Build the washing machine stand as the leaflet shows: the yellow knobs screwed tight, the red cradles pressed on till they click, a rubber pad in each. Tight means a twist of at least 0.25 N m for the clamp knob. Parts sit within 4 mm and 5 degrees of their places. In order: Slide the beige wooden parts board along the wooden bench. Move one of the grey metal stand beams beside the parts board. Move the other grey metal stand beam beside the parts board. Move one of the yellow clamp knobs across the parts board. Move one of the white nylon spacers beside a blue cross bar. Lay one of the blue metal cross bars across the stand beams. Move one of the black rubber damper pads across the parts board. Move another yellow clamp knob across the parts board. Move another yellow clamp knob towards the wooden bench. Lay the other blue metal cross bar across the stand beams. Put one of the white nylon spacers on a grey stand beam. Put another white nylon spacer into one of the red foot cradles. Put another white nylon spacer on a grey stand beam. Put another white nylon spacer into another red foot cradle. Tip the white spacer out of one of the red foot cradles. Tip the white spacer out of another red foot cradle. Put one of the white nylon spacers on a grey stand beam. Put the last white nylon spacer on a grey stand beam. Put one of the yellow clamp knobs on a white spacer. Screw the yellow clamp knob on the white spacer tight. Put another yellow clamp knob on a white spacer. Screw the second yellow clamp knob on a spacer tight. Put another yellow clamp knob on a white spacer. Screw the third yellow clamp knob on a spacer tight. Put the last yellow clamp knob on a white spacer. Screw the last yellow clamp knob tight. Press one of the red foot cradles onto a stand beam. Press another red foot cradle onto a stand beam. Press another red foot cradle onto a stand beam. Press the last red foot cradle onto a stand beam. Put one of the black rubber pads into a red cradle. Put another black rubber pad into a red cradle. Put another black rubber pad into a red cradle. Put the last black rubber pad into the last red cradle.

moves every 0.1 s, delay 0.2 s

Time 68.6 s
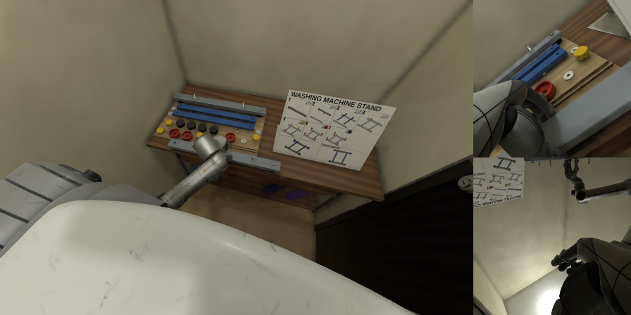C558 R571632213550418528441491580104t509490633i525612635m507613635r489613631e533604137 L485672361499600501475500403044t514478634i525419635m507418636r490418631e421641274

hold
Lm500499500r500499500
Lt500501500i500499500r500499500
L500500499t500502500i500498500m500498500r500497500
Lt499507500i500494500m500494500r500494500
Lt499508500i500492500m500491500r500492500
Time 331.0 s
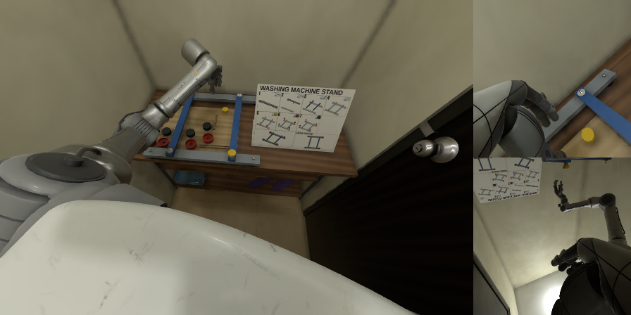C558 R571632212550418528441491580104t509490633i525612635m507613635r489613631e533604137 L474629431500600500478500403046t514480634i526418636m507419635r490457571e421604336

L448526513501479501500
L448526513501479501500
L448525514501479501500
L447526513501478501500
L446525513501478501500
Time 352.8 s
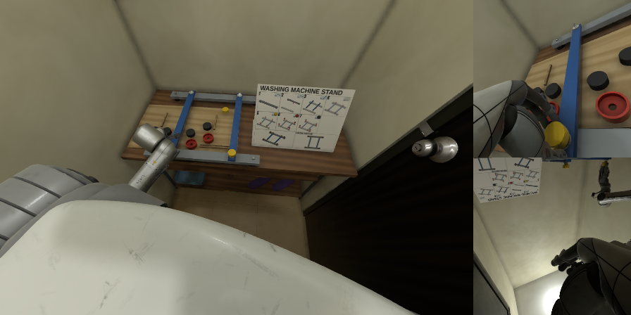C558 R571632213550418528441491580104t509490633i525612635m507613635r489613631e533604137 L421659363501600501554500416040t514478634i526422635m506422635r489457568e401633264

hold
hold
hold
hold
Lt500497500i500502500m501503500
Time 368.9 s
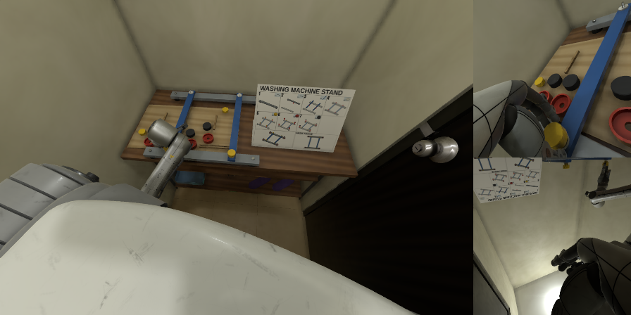C558 R571632212550418528441491580104t509490633i525612635m507613635r489613631e532604137 L421659363500600501577501437038t514477634i526423635m507423635r489457569e411638268

hold
hold
Lt500498500i500503500m500504500
L501499500500502500500t501496500i500504500m500505500
Li500504500m500505500
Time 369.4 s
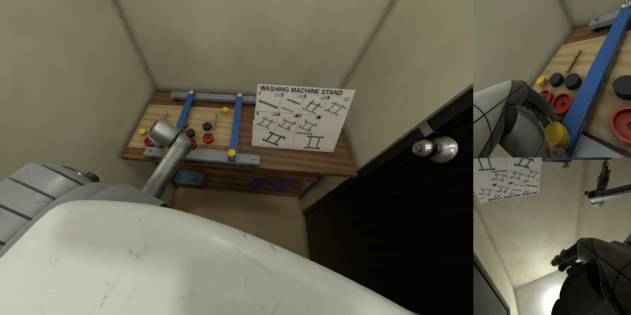C558 R571632213550418528441491580104t509490633i525612635m507613635r489613631e533604137 L421660363499600500577501437037t514476634i526423635m507423635r489457571e412638269

L500499500500506500500t501496500i500504500m500500499
L500500500500525500500t500494499m500504498e467486486
L500500500499545500500t502478494i498510497m499512496r500500498
L500499499499556500500t504463486i497517494m499519493r500500497
L500499499500559499500t505458482i497519493m499520492r500500497e427446484
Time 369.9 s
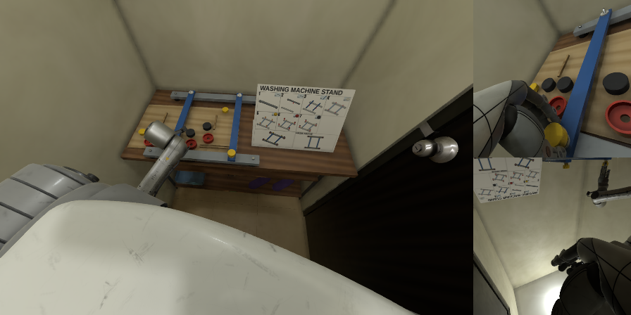C558 R571632213550418528441491580104t509490633i525612635m507613635r489613631e532604137 L421659364498600500560501420031t515473634i526427636m507426635r489457571e406636267

L500499499500559499500t505458482i498520493m500520492r500500497
L500499499500555498500t505459482r500500497
L500499500500535498500t504461484i498519494m500519493r500500497
L501499500500514499500t503465486i497517495m499517493r500499497
L501499500t503469489i497515496m499515495r500499497
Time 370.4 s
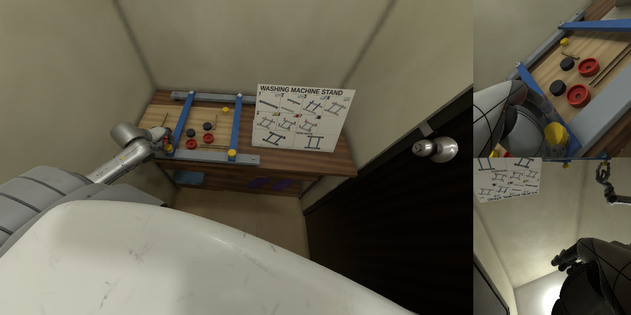C558 R571632213549418528441491580104t509490633i525612635m507613635r489613631e533604137 L422660363498600500466499406028t515471634i526428635m507428635r489456566e372608264

Lt502474491i498513496m500513495r500499497
Lt501483495i499508498m500508497
L501499500500499500500t500494499i500503499m500503499r500500501
L501499500500498500500t500500501i499500500m499500500
L501499500500498500500t500500499i500499500
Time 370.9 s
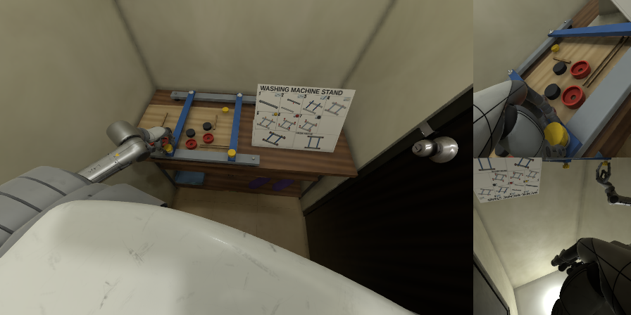C558 R571632213549418528441491580104t509490633i525612635m507613635r489613631e533604137 L422660363499600500461500408029t515472634i526427635m506427635r489455562e368603265

L501499500500494500500t500500499m500499500
L501500500500475500500i500499500
L501500500500455500500t500502500i500497500m500497500
L502499500500444500500t499504500i500496500m500497500
L502499501501442501500
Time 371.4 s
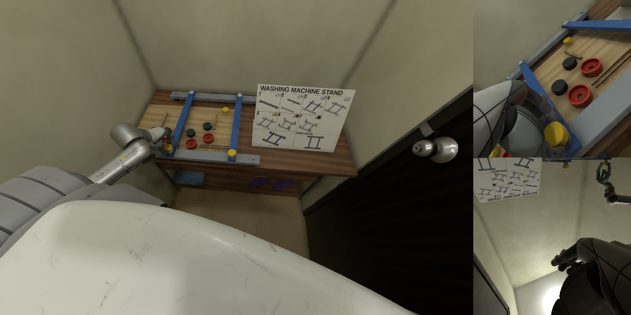C558 R571632213549418528441491580104t509490633i525612635m507613635r489613631e533604137 L422660363500600500485500401033t514475634i526425635m506426635r489455563e373609262

L502500501500441501500r500501501e573548522
L502500500500445501500t500500501i500501500r500501504
L503499500499464502500i500501500m501499500r500501506
L502499500499485502500t500498500r500500505
Lr500500504
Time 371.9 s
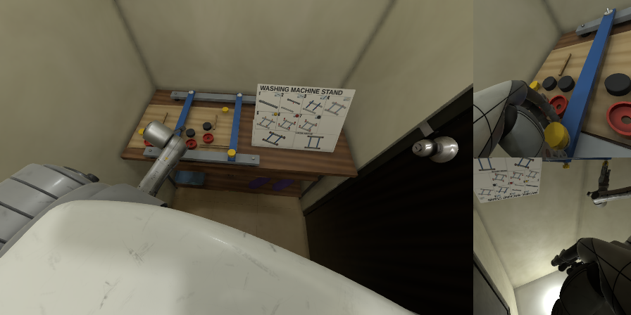C558 R571632213550418528441491580104t509490633i525612635m507613635r489613631e533604137 L421659363501600501574500432040t514478634i526422635m506423635r489456566e407636267

hold
hold
hold
L501500500500501500500t500497500i500503500m500504500
L501500500500502500500t501496500i500505500m500505500
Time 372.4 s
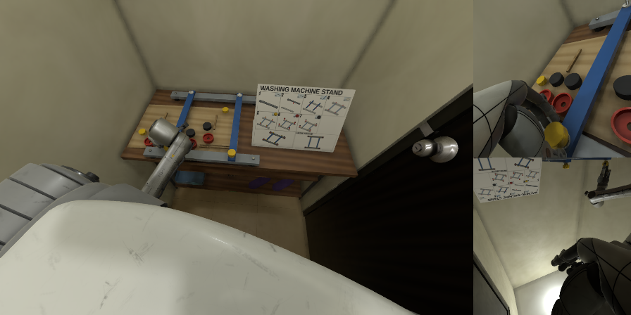C558 R571632213550418528441491580104t509490633i525612635m507613635r489613631e533604137 L421659363500600500578500437038t514476634i526423635m507422635r489457571e412638270

L500499500500503500500i500505500m500505500
L501499500500506500500t501497500i500501500m500500499
L501500500500524500500t500493499i499504499m500504498e468486486
L500500500500545500500t502476493i498512496m500512495r500500497
L499499499500557500500t504462485i498519494m499519493
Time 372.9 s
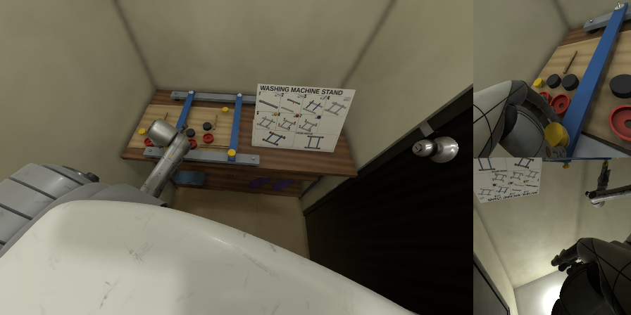C558 R571632213550418528441491580104t509490633i525612635m507613635r489613631e533604137 L422659364500600500572500431032t515474634i526426636m507425635r489457571e411638269

L499499499500559500500t505459482i498519493m499520492r500500497
L499499500500559499500t505459482m499520492r500500497e427434497
L499498500500555499500t504460483i497518494r500500497
L499498501501535499500t504462484i497517495m499519493r500500497
L499498501t503466487i497515496m499518494r500499497
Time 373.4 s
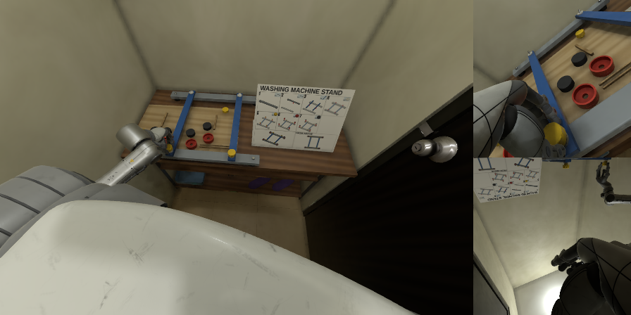C558 R571632213549418528441491580104t509490633i525612635m507613635r489613631e533604138 L422660364498600499481499402027t515471634i526429634m507427635r489456567e378616262

L500498501500502499500t503469489i498513496m499516495r500499497
Lt502473491i498512497m500514495r500499497
Lt502476492i498511497m500512495
Lt501482495i499507498m500509497r500499499
L500499501500499500500t500494499i500503499m500503499r500500501
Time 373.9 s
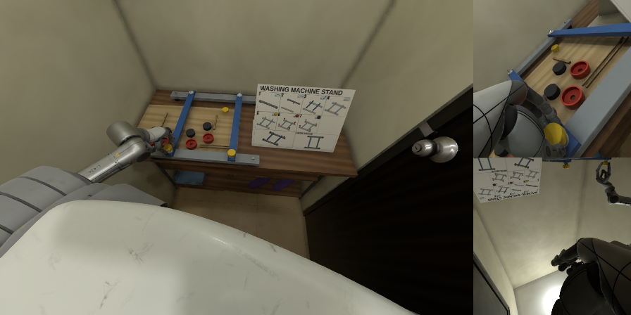C558 R571632213549418528441491580104t509490633i525612635m507613635r489613631e533604137 L422660363499600500461500408028t515472634i526429635m507427635r489455562e368603265

L500499501500498500500t500499500i501500500m499500500
L500499501500498500500t500500499i500499500m500499500
L500499500500494500500
L500500500500475501500t500500499i499499500m500499500
L501500501500455501500t500502500i499497500m500497500
L502499500500444500500t499504501i499495500m500495500r500501503
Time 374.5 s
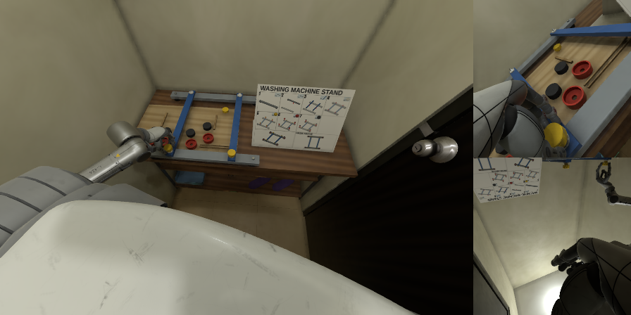C558 R571632213549418528441491580104t509490633i525612635m507613635r489613631e533604137 L422660363500600500466500406032t515474634i526427635m506425635r489455562e369605264

L502499500501441501500i499495500m500496500r500501505
L502500500500441501500t500501501i500497500m500499500r500501506e572547522
L502500500500445501500t500499500i501500500m500502500r500500505
L502500500499464502500i500501500
Lr500500502
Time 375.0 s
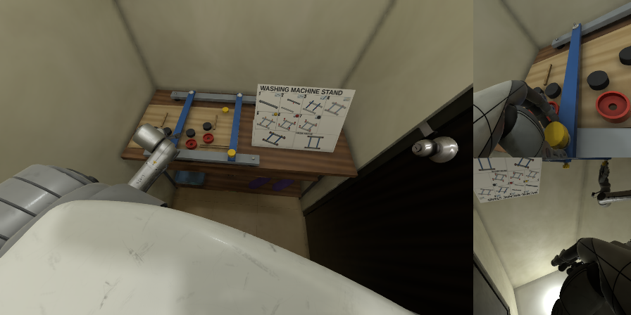C558 R571632213550418528441491580104t509490633i525612635m507613635r489613631e533604138 L421659364501600501554500416041t514478634i525421636m506420636r489456567e400633264

hold
L500499500500500501500
L501499500
hold
Lt500498500i500502500m501502500
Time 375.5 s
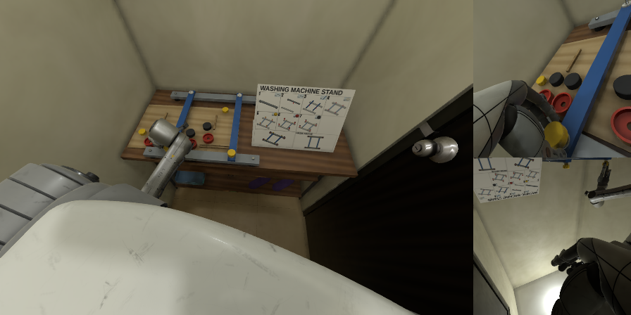C558 R571632213550418528441491580104t509490633i525612635m507613635r489613631e533604137 L421660363499600500578501437038t514477634i525422636m506422636r489457571e412638270

L501499500500501500500t501495500i500505500m501505500
L500499500500502500500i500505500m500505500
L500500500500503500500t501495500i500502500m500500499
L501500500500506500500t500493498i500504499m500505498
L501500500500524500500t502477493i499512497m500512496r500500498
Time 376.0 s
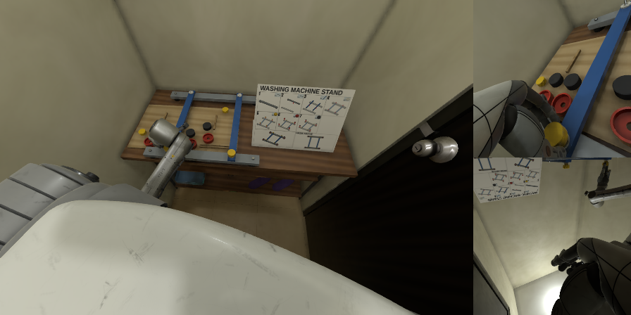C558 R571632213550418528441491580104t509490633i525612635m507613635r489613631e533604137 L421659363499600500577501436032t515473634i525425636m507425636r489457571e411638270

L500500500500545500500t504464486i498519494m499519493r500500497e443472476
L500499499500557500500t503468488i498516495m499516494r500500497
L500499499500559499500t504465486i498517495m499517493r500500497
L500499500499559499500t504462484i497519494m500519492r500500497
L501499500500555499500t504462484r500500497
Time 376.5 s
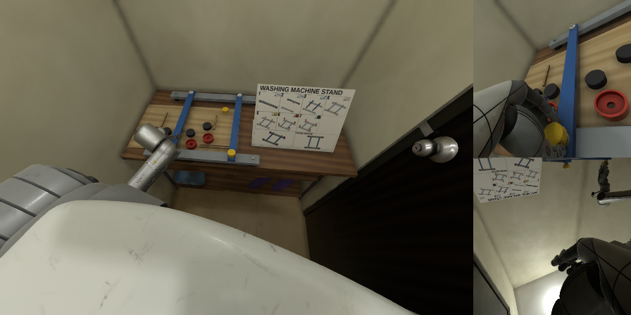C558 R571632213549418528441491580104t509490633i525612635m507613635r489613631e533604138 L421660364498600500533501406028t515471634i526427635m506426635r489456568e392628263

L500498500500535499500t503465486i497517494m500518493r500499497
Lt503468488i497515495m500516494r500499497
L501498501500502499500t502471490i497514496m500515495r500499497
Lt502475492i498512497m500513496
Lt501481495i499508498m500509497r500499498
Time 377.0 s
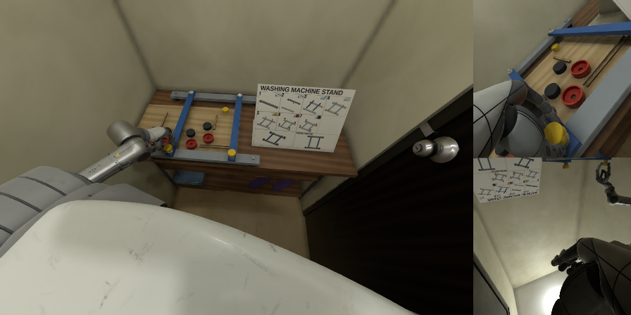C558 R571632213549418528441491580104t509490633i525612635m507613635r489613631e533604137 L422660363499600500462499408028t515471634i526427635m507426635r489456563e368603265

L501499500t501485496i499507498m500508497
L501499500500499500500t500495499i499503499m500503499r500500501
Lt500499500i499500500m500500499
L501499500500498500500t500500499i500499500m500499500
L501499500500494500500t500500499i500499500
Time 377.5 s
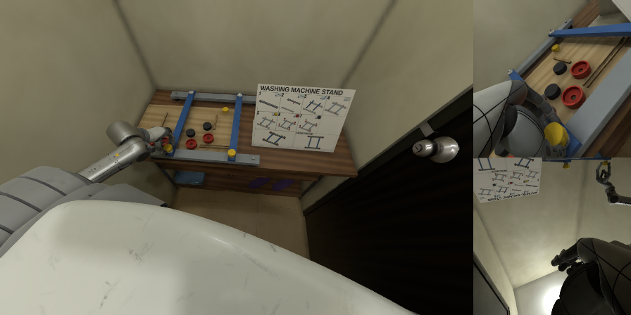C558 R571632213549418528441491580104t509490633i525612635m507613635r489613631e533604137 L422659363500600500462500408030t515472634i526427635m507426635r489455561e368603264

L501499500500475500500i500499500m500499500
L501500500500455500500t500502500i500497500m500497500
L502500500500444501500t499504500i500497500
L503499501500441501500i500498500m500499500e571557511
L503499501500441501500r500501502
